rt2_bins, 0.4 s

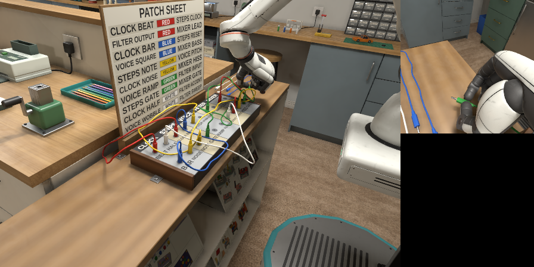R 550 -134 46, 30 -32 -90, -76 -65 -2, 0, tips 24 52 155, 26 77 157, 9 62 96, -14 59 86, -30 57 78. Base. Camera 245 830 421, 40 -76 -51, -87 -50 6

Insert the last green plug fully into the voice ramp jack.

0 124 136 188 128 117 165 254 129 131 127 129 125 126 128 129 124 128 129 125 128 129 126 128 128 128
